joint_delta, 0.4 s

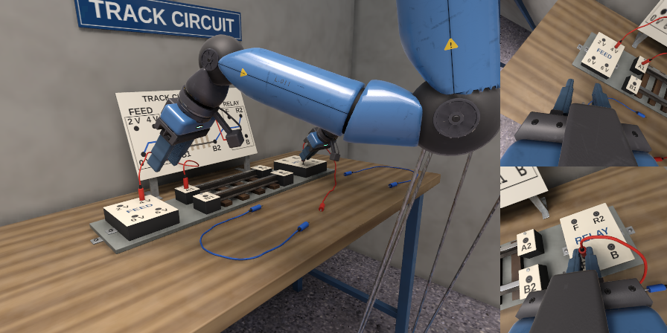R joints 6 -3 89 -5 -38 7, 577 -278 85, 73 -13 -67, -17 -98 0, 12. L joints 20 -18 129 0 -71 0, 434 344 209, 61 22 -76, 34 -94 0, 38. Torso joints 794. Base. Camera -102 607 342, 72 -65 -26, -68 -74 -4

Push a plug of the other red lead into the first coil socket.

R500505469498524503488 L498502498498499502500 B500500500
